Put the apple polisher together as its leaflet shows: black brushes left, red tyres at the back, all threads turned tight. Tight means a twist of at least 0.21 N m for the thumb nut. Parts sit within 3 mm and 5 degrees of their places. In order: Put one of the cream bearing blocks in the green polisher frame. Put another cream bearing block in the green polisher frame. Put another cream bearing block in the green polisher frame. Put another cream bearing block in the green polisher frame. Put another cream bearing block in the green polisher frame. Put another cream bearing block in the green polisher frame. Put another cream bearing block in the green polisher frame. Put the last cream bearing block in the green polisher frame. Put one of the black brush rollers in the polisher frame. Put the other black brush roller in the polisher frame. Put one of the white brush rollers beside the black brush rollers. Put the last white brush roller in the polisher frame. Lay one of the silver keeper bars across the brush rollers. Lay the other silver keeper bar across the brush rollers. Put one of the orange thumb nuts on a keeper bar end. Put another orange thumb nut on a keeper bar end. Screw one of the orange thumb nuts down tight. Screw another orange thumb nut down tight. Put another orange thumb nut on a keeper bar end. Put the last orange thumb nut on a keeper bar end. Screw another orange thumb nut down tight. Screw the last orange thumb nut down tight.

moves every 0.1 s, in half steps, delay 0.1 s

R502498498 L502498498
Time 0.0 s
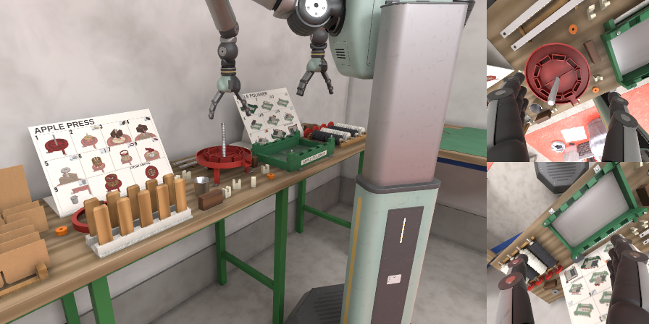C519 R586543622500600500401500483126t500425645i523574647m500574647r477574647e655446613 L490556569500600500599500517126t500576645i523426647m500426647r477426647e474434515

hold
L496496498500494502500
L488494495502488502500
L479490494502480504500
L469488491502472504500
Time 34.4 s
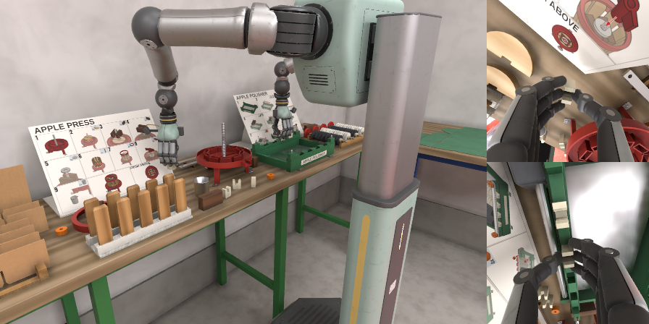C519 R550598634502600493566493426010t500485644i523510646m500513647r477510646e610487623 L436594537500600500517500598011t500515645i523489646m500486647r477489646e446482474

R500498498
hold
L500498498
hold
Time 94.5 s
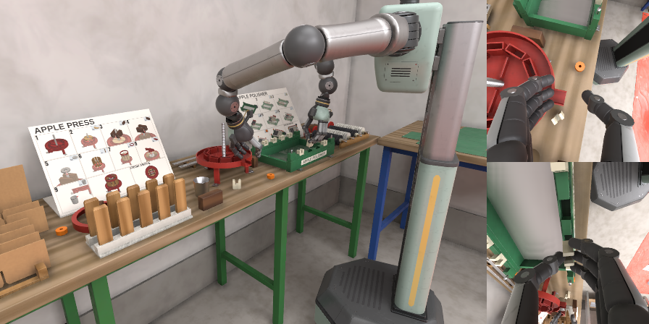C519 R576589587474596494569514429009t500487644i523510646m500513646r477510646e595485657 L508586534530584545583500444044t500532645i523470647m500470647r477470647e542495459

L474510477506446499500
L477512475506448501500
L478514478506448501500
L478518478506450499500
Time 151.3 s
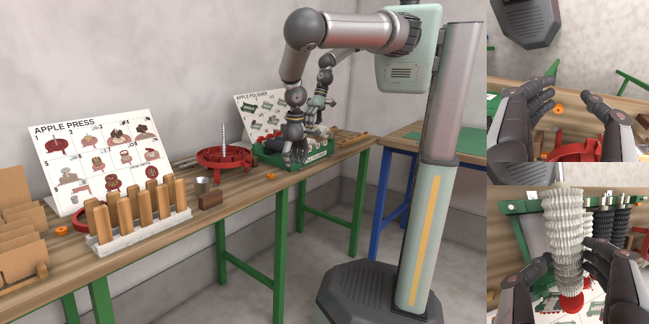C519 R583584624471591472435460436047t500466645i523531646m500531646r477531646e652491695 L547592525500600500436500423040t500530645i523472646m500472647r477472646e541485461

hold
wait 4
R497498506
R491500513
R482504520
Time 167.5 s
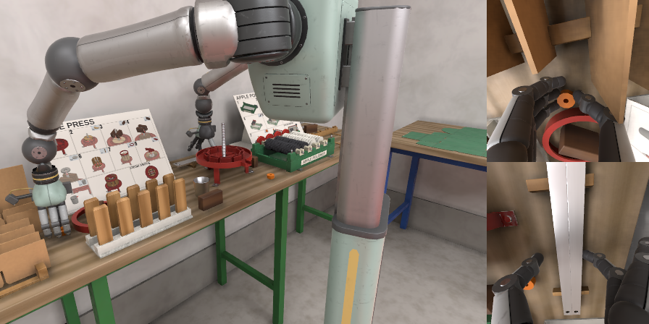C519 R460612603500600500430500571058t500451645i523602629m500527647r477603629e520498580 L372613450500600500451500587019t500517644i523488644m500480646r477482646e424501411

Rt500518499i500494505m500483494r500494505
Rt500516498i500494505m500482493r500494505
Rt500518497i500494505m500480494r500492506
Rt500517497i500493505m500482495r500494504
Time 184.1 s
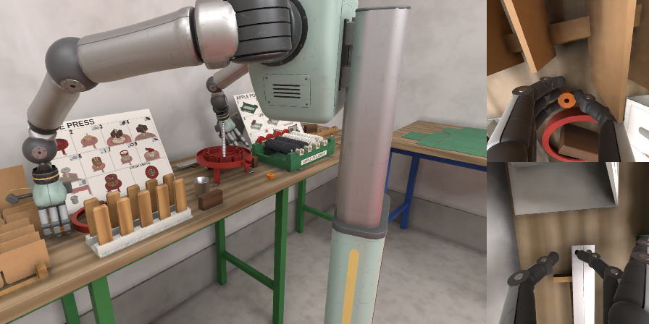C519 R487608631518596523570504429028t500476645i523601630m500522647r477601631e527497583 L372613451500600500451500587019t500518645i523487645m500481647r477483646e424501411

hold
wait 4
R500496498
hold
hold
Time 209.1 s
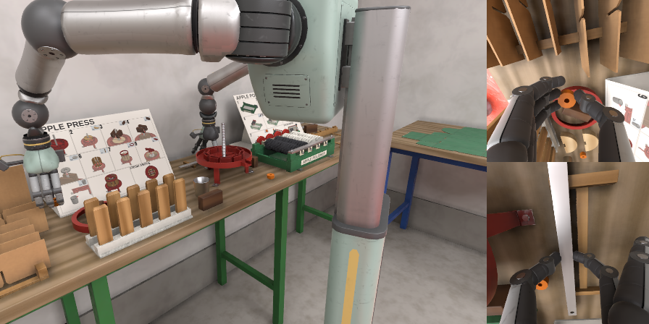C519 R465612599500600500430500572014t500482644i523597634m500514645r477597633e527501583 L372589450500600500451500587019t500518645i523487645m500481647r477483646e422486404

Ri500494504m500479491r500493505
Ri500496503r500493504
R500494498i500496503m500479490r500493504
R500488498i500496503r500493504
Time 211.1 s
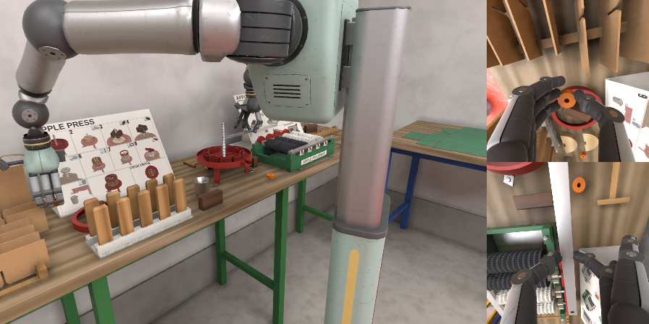C519 R516584614499600500430500572014t500482644i523588641m500514646r477577645e581488588 L372589451500600500451500587019t500518645i523487645m500481647r477483646e422486404

R604500525
R600502525
R592502522
R580502519
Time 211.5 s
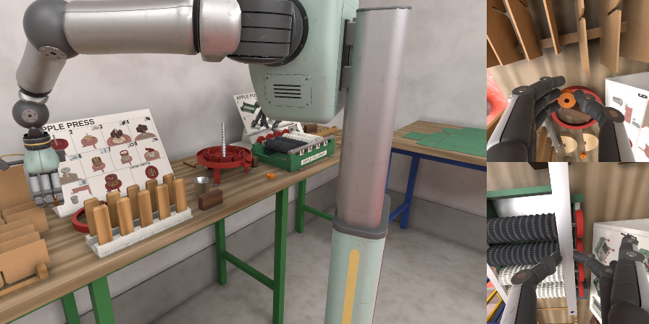C519 R538584620499600500430500572014t500482644i523588641m500514646r477577645e596489582 L372589451500600500451500587019t500518645i523487645m500481647r477483646e422486404

R555502512
R533500508500498498500
R516498502
R502496498500500500500
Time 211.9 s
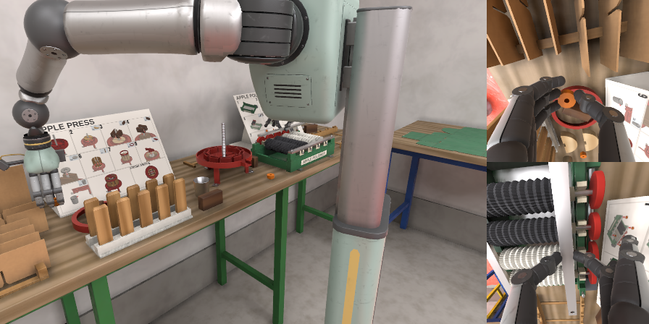C519 R551585624500600500430500571014t500482644i523588641m500514646r477577645e603489579 L372589451500600500451500587019t500518645i523487645m500481647r477483646e422486404

hold
hold
hold
hold
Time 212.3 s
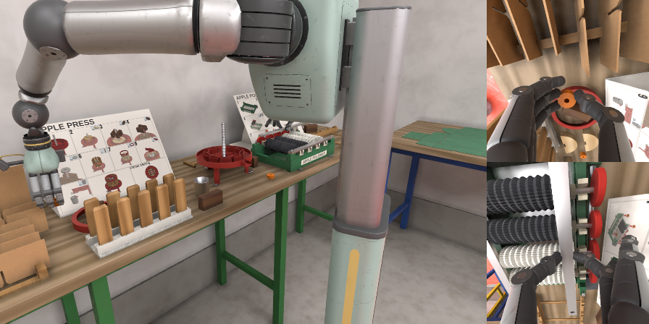C519 R551585624500600500430500572014t500482644i523588641m500514646r477577645e603489579 L372589451500600500451500587019t500518645i523487645m500481647r477483646e422486404

hold
R498498496
hold
hold
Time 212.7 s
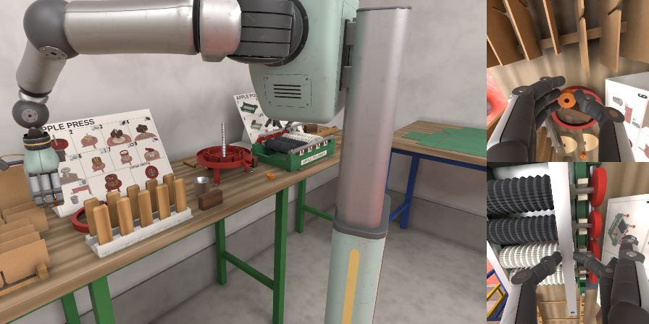C519 R551585624500600500430500571014t500482644i523588641m500514646r477577645e603489579 L372589451500600500451500587019t500518645i523487645m500481647r477483646e422486404

hold
hold
hold
hold
R498498502
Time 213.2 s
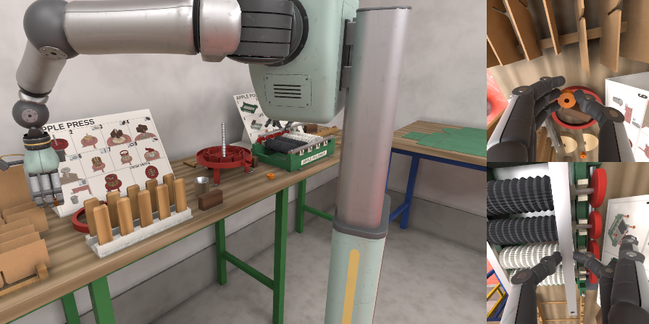C519 R551585624500600500430500571014t500482644i523588641m500514646r477577645e603489579 L372589451500600500451500587019t500518645i523487645m500481647r477483646e422486404

R491500507
R482504516500500502500
R478508522
R480512520
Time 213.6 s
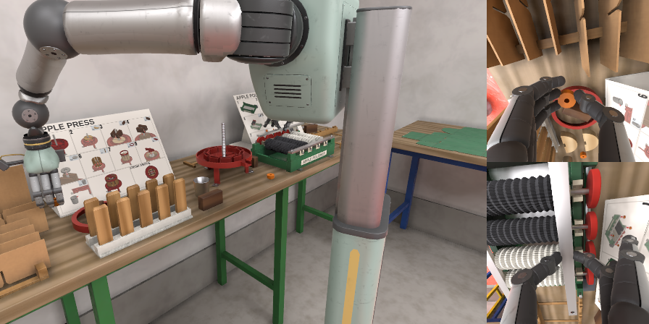C519 R548586626499600499430500572014t500482644i523588641m500514646r477577645e601489580 L372589450500600500451500587019t500518645i523487645m500481647r477483646e422486404

R485514512
R494510503
R498506498
hold
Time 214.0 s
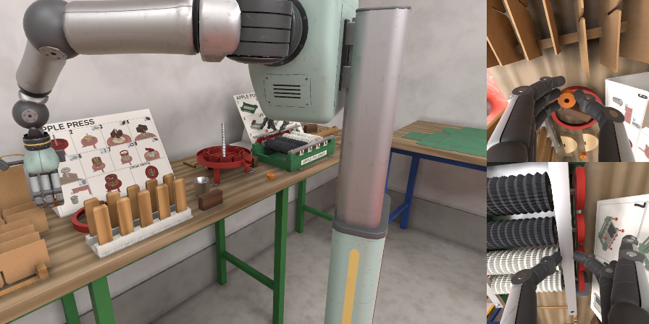C519 R545589630499600499430500571014t500482644i523588641m500514646r477577645e595489583 L372589451500600500451500587019t500518645i523487645m500481647r477483646e422486404

hold
hold
R502498498
R502502498
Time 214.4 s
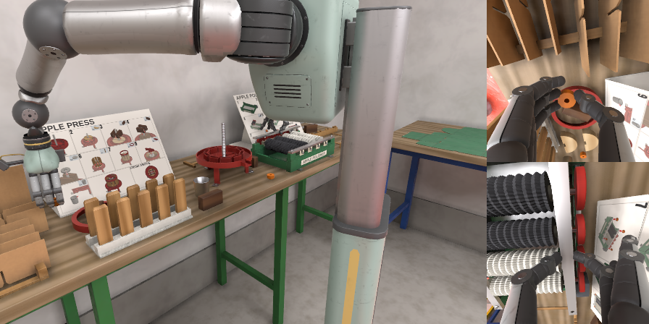C519 R545590629499600499430500572014t500482644i523588641m500514646r477577645e595489583 L372589451500600500451500587019t500518645i523487645m500481647r477483646e422486404

R500504498
R500506496
R500508496
R502508496
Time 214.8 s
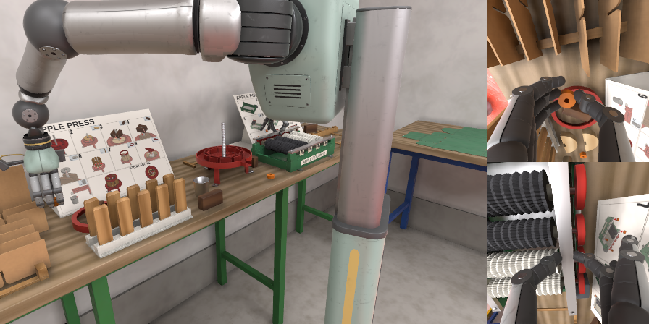C519 R545591630499600499430500572014t500482644i523588641m500514646r477577645e595490583 L372589451500600500451500587019t500518645i523487645m500481647r477483646e422486404

R502506498
R500502498
hold
hold
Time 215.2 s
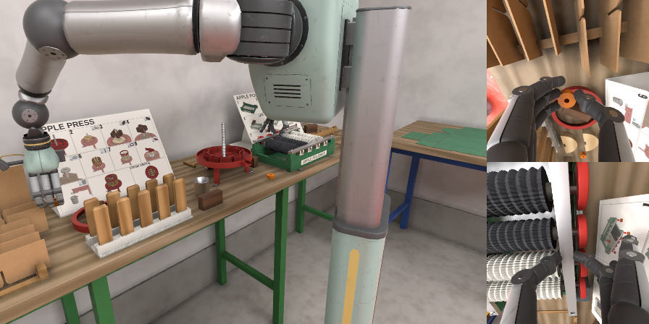C519 R545593630499600499430500572014t500482644i523588641m500514646r477577645e594490584 L372589450500600500451500587019t500518645i523487645m500481647r477483646e422486404

Rt500511496m500484494 L508492503500492500500
R500494498t500504499i500501500m500494498 L513484509500482500500
Rt500499500m500500499 L522470520500464500500
R500494498m500500499 L533458532500448500500
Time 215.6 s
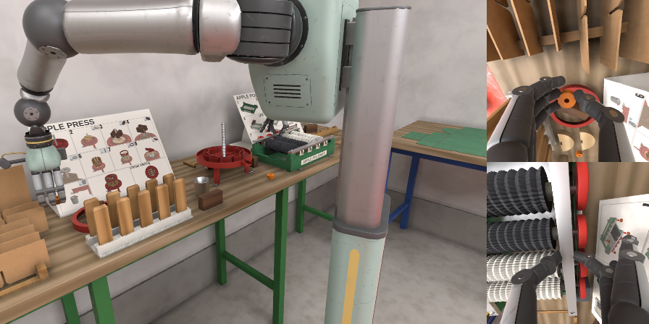C519 R545593630499600499430500572015t500482644i523588641m500515646r477577645e594490584 L373588452500600500445500584019t500518645i523487645m500481647r477483646e422485404

R500492498t500499500i500500501m500500499 L540446542500436500500m500509497
R500490498t500499500 L543440549500428500500t500489496i500501499m500510496r500508497e502474516
R500486496t500497500i500506496m500504501r500510495 L541444545500432500500t500487495i500502499m500511496r500509497e505462525
R499478494500494500500r500517491 L536452538500440500500e507458527
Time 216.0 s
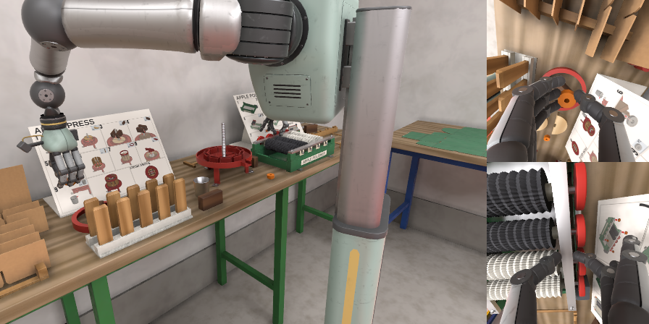C519 R544592630499600499430500572017t500481645i523588641m500516645r477577645e594490584 L381577461500600500414500551019t500518645i523487645m500482646r477483646e422481405

R492466481500480500500i500512491m500504501 L525464525500456500500e506472521
R484460462500464500500i500508494r500512492 L517478514500472500500e504484515
R470464440500442500500i500507494r500510492 L508490505e503492510
R462474425500424500500i500504496 L502496498
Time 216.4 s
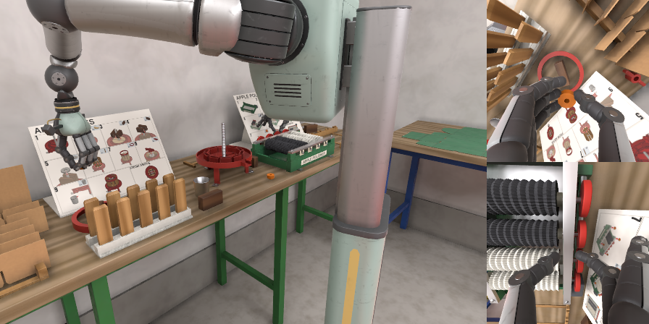C519 R542585625499600499417500556024t500478645i523598633m500520646r477595635e598489582 L387569468500600500402500519019t500518645i523489644m500482646r477483646e423474408

R457486417500414500500i500504497r500505496
R455492411498406498500r500503498 L502500496500500500500
R453494410498404498500
R453494410500406500500
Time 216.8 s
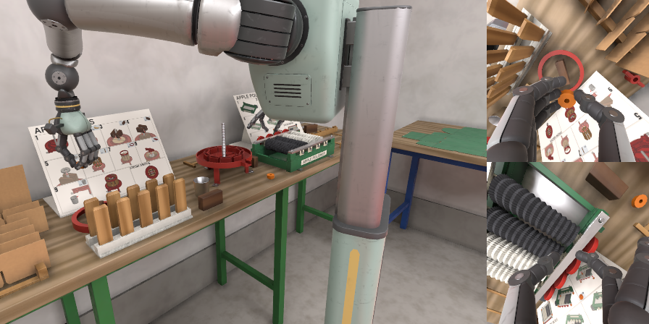C519 R532583607501600499400501493024t500478645i523602629m500520646r477603629e596488582 L387569468500600500402500519019t500518645i523489644m500482646r477483646e423474408

R453494410500410502500
R454494408498414502500
R454494408498430500500
R454494408500450500500
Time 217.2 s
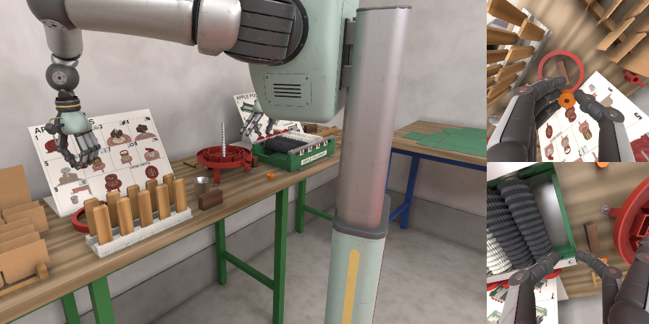C519 R522582587500600500426500433024t500478645i523602629m500520646r477603629e590489585 L387569468500600500402500519019t500518645i523489644m500482646r477483646e423474408

R450494404500468500500e433494521 Le502502504
R450494404500486500500e423492522
R448492406e413488521
R452494402
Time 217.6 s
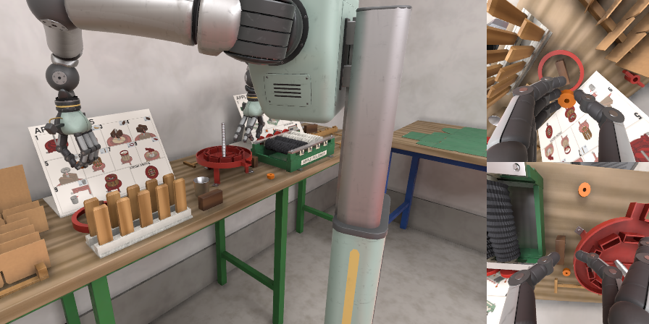C519 R513581570500600500440501420024t500478645i523602629m500520646r477603629e579488588 L387569468500600500402500519019t500518645i523489644m500482646r477483646e423474408

R448492402500500502500e392486511 Le501500506
R450494404e385478504
R450492402e374472494
R452494404e369470482
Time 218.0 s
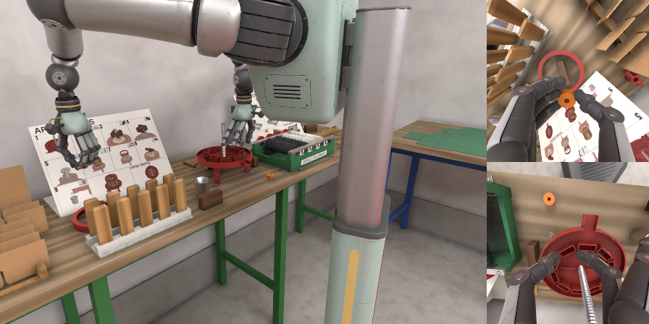C519 R501580547500600501441500419024t500478645i523602629m500520646r477603629e549483590 L387569468500600500402500519019t500518645i523489644m500482646r477483646e423473408

R457496415e384478475
R462494425
R474494447 L502498498
R486498466
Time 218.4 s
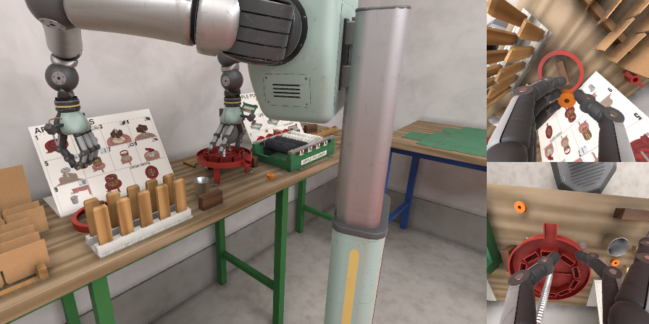C519 R493579531500600501441501420024t500478645i523602629m500520646r477603629e531480585 L386569468500600500402500519019t500518645i523489644m500482646r477483646e423473408

R496498485
R500498496
hold
hold
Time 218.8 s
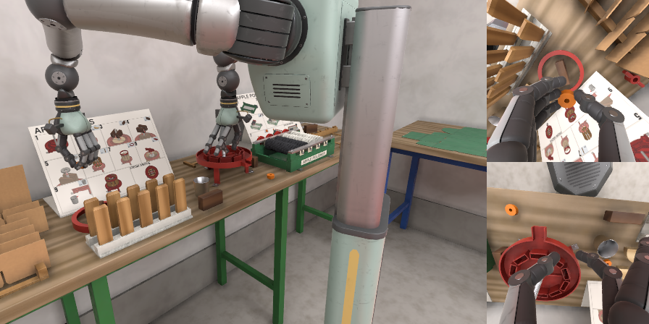C519 R490579526500600500441500420024t500478645i523602629m500520646r477603629e526480583 L386569468500600500402500519019t500518645i523489644m500482646r477483646e423473408

hold
hold
R502500500
hold
hold
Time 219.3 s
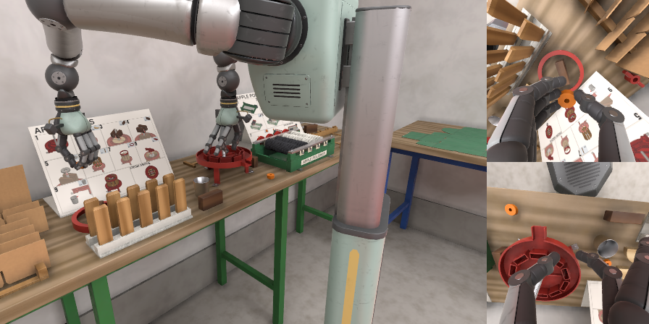C519 R490579527500600500441500420024t500478645i523602629m500520646r477603629e526480583 L386569468500600500402500519019t500518645i523489644m500482646r477483646e423473408

hold
Rt500497501i500499501m500503501r500499501
Rt500484505i500492506m500516504r500492506
Rt500469506i500482513m500530504r500486511
Rt500455501i500476515m500542501r500480513
Rt500460496i500479511m500535497r500480511
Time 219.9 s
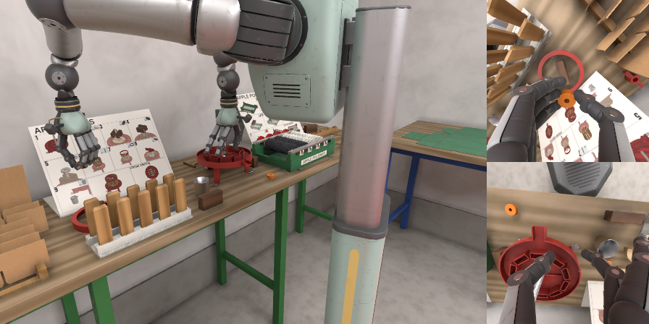C519 R490579527500600500441500420065t500459650i523591638m500541651r477593637e527480583 L386569468500600500402500519019t500518645i523489644m500482646r477483646e423473408

Rm500523496
Rt500486495m500513496r500491503
Rm500507498
Rr500498501
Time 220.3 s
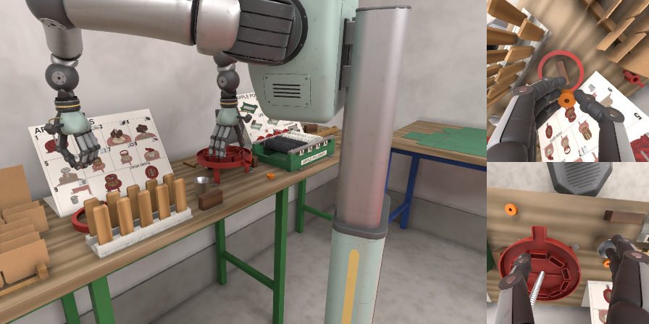C519 R490579527500600500441500420126t500427646i523574646m500572647r477575646e527480583 L386569468500600500402500519019t500518645i523489644m500482646r477483646e423473408

B500497498
B499489491
Rt500499500 B497476482
R507500507 B494464472
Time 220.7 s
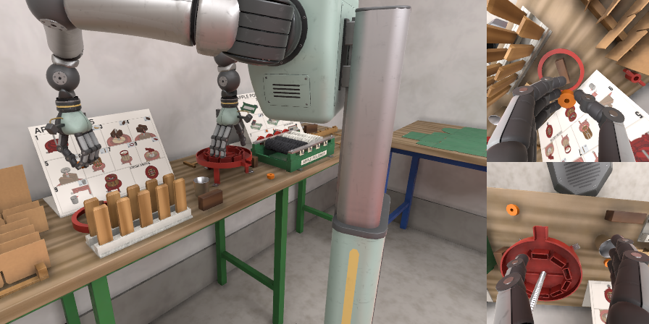C519 R493579529500600501439501421126t500425645i523574646m500574647r477574647e533480588 L388569472501600500402501520019t500518645i523489644m500482646r477483646e425473415

B493454464
B492447458
B491440454
B490438452
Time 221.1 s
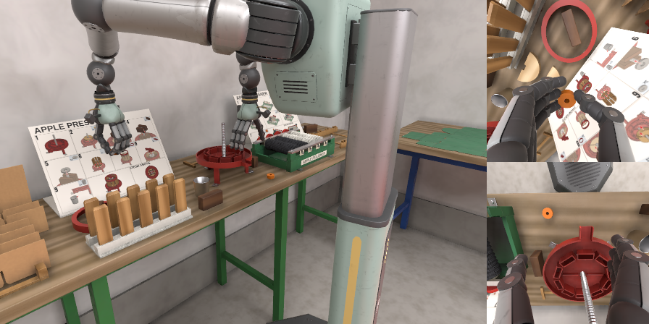C519 R512579550500600500432500427126t500424645i523574646m500574647r477574647e555480602 L402569503500600500404500530019t500518645i523489644m500482646r477483646e432473439

B490440453
B490443454
B491447458
B493455465
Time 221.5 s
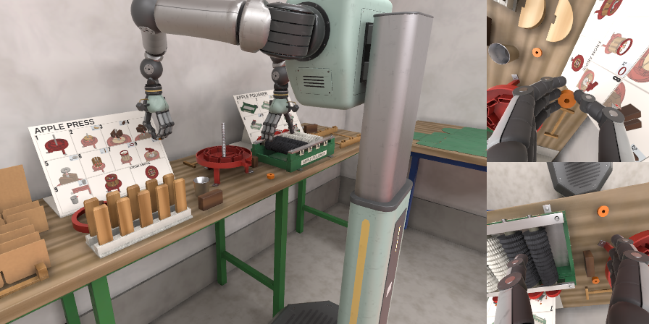C519 R544579576500600500422500437126t500424645i523574646m500574647r477574647e593480621 L429569545500600499410500543019t500518645i523489644m500482646r477483646e449473477

B495465472
B497476481
B499488490
hold
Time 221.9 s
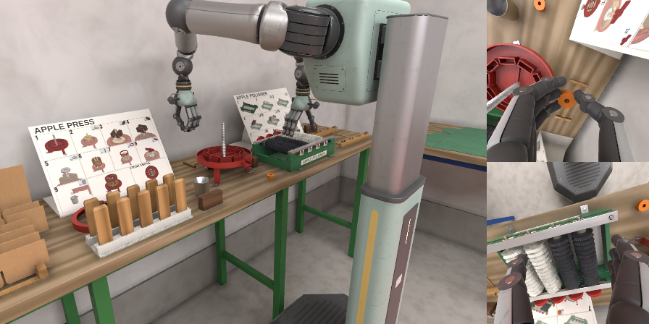C519 R566579589500600500417500444126t500424645i523574646m500574647r477574647e618480630 L448569569500600499414500551019t500518645i523489644m500482646r477483646e462473499

hold
hold
hold
hold
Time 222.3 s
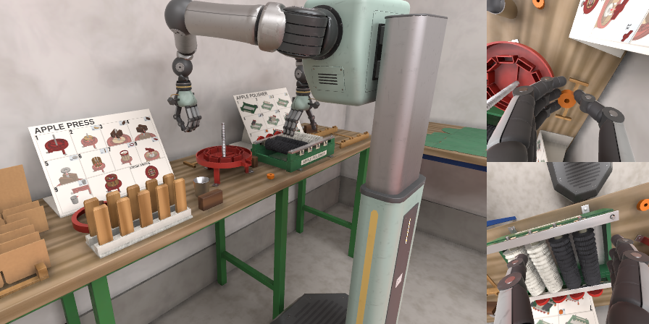C519 R565579589500600500417500444126t500424645i523574646m500574647r477574647e619480630 L447569569500600500414501551019t500518645i523489644m500482646r477483646e462473500

hold
hold
hold
R495500491500498500500t500501500i500498500m500499500
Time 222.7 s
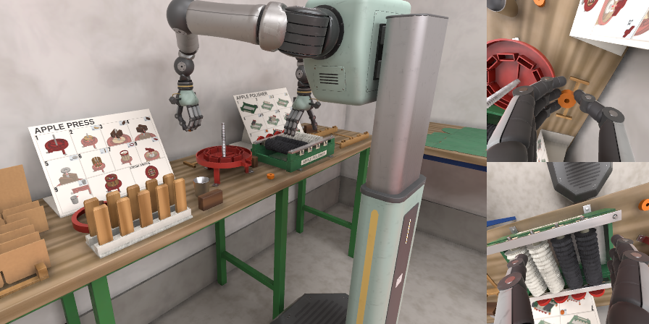C519 R566579590500600500417500445126t500424645i523574646m500574647r477574647e619480630 L448569570500600500414500551019t500518645i523489644m500482646r477483646e462473501

R493502489500494500500t500504500i500495500m500496500r500496500
R489502487500492500500t500508500i500492500m500492500r500492500 L502498498
R488504483500490500500t500510500i500491500m500490500r500490500
R482506476500486500500t500511500i500490500m500490500r500490500
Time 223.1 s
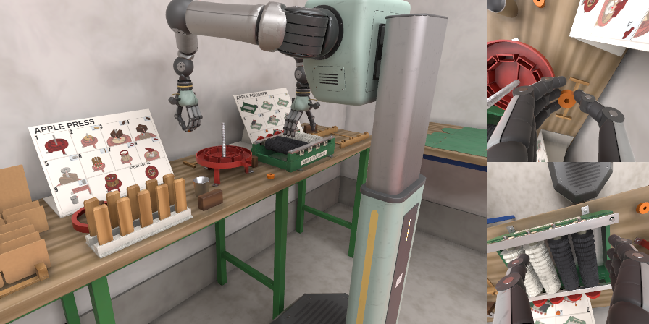C519 R565579588500600500419500442123t500429645i523569647m500569647r477569647e617480630 L448569569500600500414500551019t500518645i523489644m500482646r477483646e462473501

R475508471500482500500t500509500i500490500m500490500r500490500
R469508467500480500500t500507500i500489500m500490500r500490500
R468510462500478500500t500506500i500489500m500489500r500490500
R466512460500476500500t500506499i500489500m500489499r500489499
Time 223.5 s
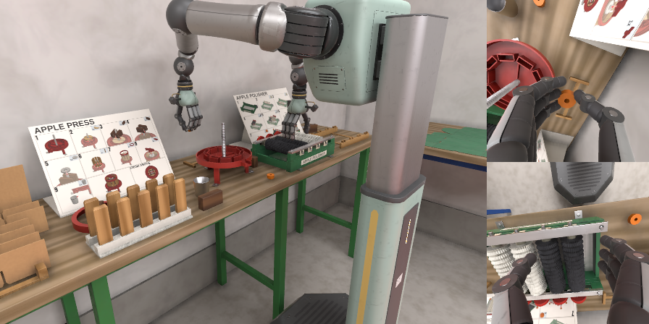C519 R559581582500600500427500432099t500440646i523556647m500556647r477556647e607482629 L448569570500600500414500551019t500518645i523489644m500482646r477483646e462473501

R466512460500476500500t500507499i500489500m500489499r500489499
R464512458500474502500t500508499i500488500m500489500r500489500e436506479
R464514460500474502500t500509500i500488500m500489500r500489500
R464516460500474500500t500509500i500488500m500489500r500489500
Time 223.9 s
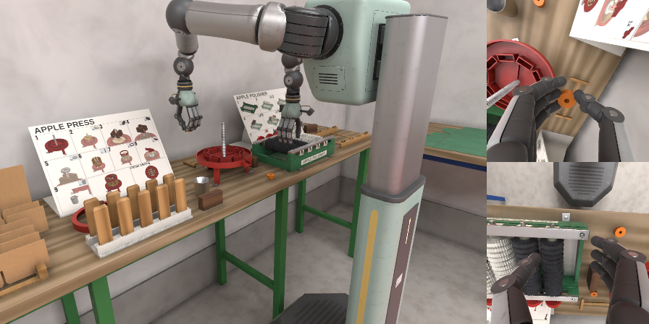C519 R552584574500600500440500420078t500447645i523542647m500543646r477543646e594484625 L448569570500600500414500551019t500518645i523489644m500482646r477483646e462473501

R466518460500476500500t500510500i500489500m500488500r500489500
R466518460500476502500t500510500i500495500m500495500r500495500
R468520462500476502500t500510500i500496500m500495500r500495500
R468522462500476500500t500511500r500496500
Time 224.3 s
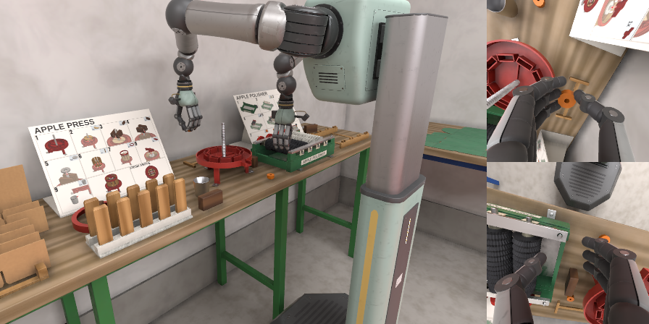C519 R543589564500600500459500409054t500459645i523530647m500531646r477532647e579488618 L448569569500600500414500551019t500518645i523489644m500482646r477483646e462473501

R468524462500476500500t500504500i500499500m500499500r500499500
R468524462500476500500t500504500i500497500m500497500r500497500
R468524464500478502500t500501500i500499500m500499500r500499500e457512467
R470524465500478502500t500505500
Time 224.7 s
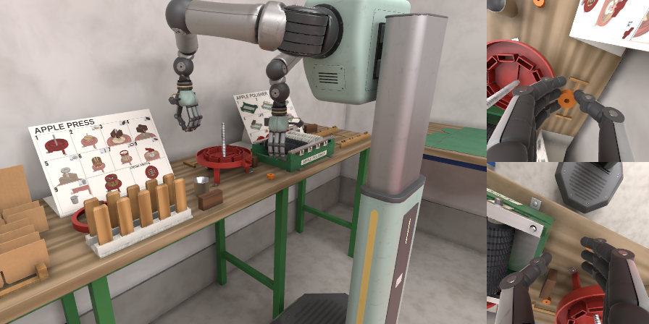C519 R536594557501600500474500403046t500465645i523528647m500529646r477529647e571491613 L448569569500600500414500551019t500518645i523489644m500482646r477483646e462473501

R471522467500478500500t500505499i500499500m500498500r500498500
R475520469500480500500t500511498i500496499m500495499r500495499
R479518474500484502500t500502500i500501500m500501500r500501500
R482514478500488502500r500502500
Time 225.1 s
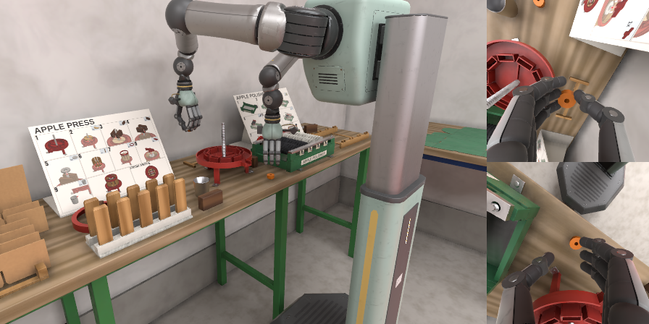C519 R530599550501600500490500401038t500471644i523526646m500526646r477526646e563494606 L448569569500600500414500551019t500518645i523489644m500482646r477483646e462473501

R488510485500490500500
R491506489500492500500
R495504489500494500500
R499502494
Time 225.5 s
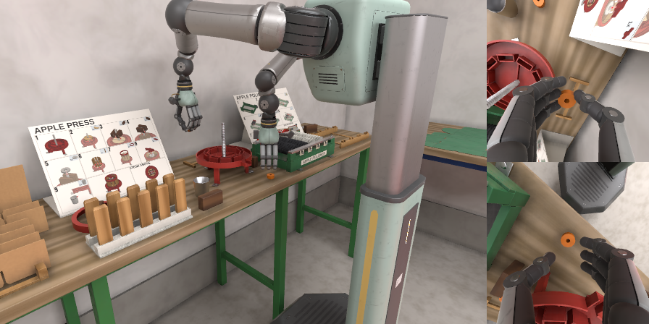C519 R526602546500600500498500400040t500471645i523528647m500528646r477528646e559496602 L448569569500600500414500551019t500518645i523489644m500482646r477483646e462473501

hold
hold
hold
R502498500
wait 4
R504498500
hold
R504500500
hold
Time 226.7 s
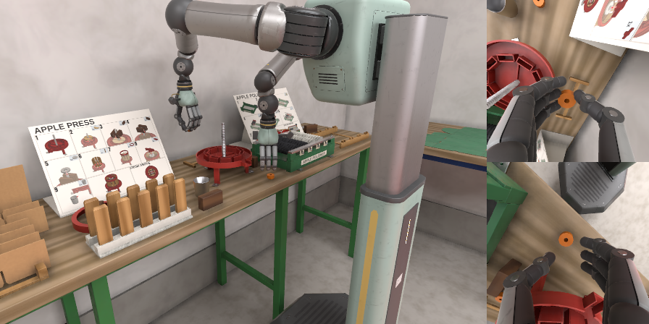C519 R526602546500600500499500400040t500471645i523528647m500528646r477528646e559496601 L448569569500600500414500551019t500518645i523489644m500482646r477483646e462473501

hold
R506506501
R508514501
R510524501500498502500
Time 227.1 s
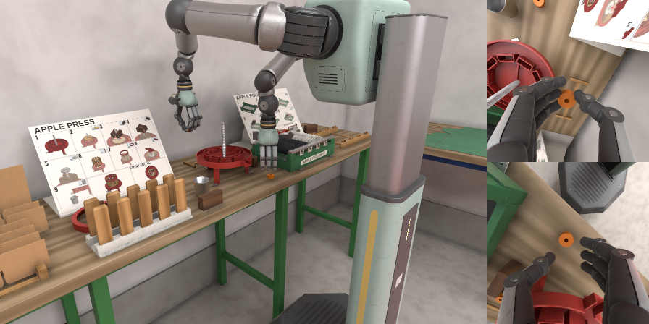C519 R526603546500600500499500400040t500471645i523528647m500528646r477528646e559497601 L448569569500600500414500551019t500518645i523489644m500482646r477483646e462473501

R510532501t500502500i500498500m500499500r500499500
R508534501t500505500i500495500m500495500r500495500
R504530500t500508500i500492500m500492500r500492500
R504522500t500511500i500490500m500490500r500490500
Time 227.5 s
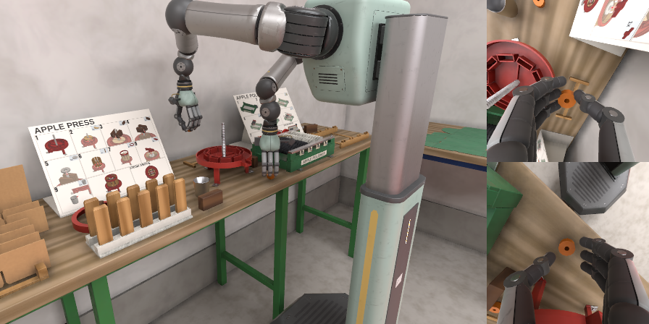C519 R527609546500600500500500400037t500472645i523526647m500527646r477527646e559501601 L448569569500600500414500551019t500518645i523489644m500482646r477483646e462473501

R502512500t500505500i500497500m500496500r500496500
R502504500t500504499i500498500
Rt500508497i500497499m500496499r500498499
Rt500514494i500493497m500492497r500494497
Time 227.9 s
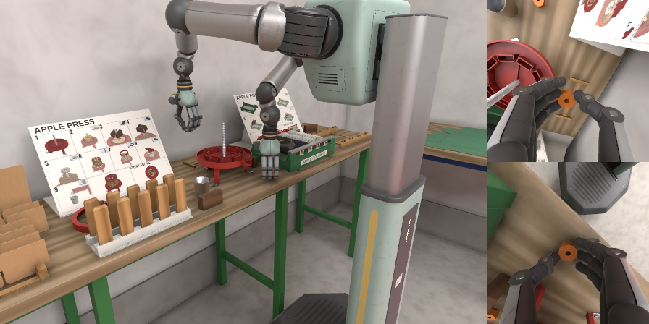C519 R527613546500600500500500400025t500479645i523519647m500521647r477519646e560503601 L448569569500600500414500551019t500518645i523489644m500482646r477483646e462473501

Rm500491497r500494498
Rt500513495i500494498m500488496r500494499
Rt500509497i500495499m500488497r500498500
Rt500506498i500496499m500489497r500501500
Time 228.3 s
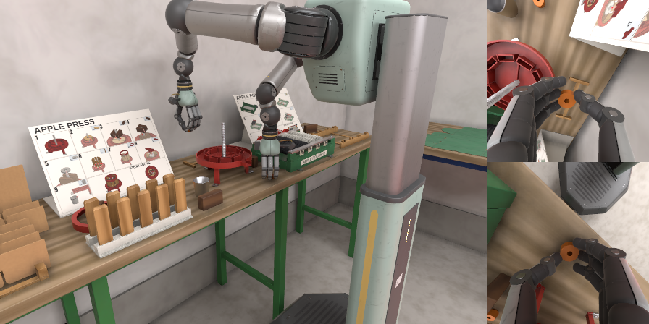C519 R527613546500600500500500400022t500483643i523517645m500522647r477513644e560503601 L448569569500600500414500551019t500518645i523489644m500482646r477483646e462473501

hold
Rr500501501
R504490502t500507498
R507478509500496500500
